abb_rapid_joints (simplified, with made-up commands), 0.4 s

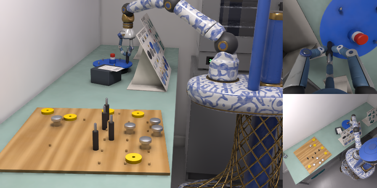R joints 21 53 -20 56 17 74 12, 585 -303 110, 0 1 -100, 64 -77 0, 13, tips 0 -16 146, 12 6 146, -12 7 146. Torso joints 583. Base. Camera 256 1681 530, 11 -94 -32, -99 -13 2
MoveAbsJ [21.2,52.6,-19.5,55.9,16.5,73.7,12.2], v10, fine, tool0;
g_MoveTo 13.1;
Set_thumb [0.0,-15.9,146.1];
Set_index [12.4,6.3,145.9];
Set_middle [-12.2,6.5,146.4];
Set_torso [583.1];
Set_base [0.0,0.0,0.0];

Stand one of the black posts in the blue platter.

MoveAbsJ [21.2,53.3,-19.3,56.7,16.6,72.4,12.0], v30, fine, tool0;
g_MoveTo 13.6;
Set_thumb [0.0,-16.9,146.0];
Set_index [13.5,6.3,145.9];
Set_middle [-13.2,6.5,146.4];
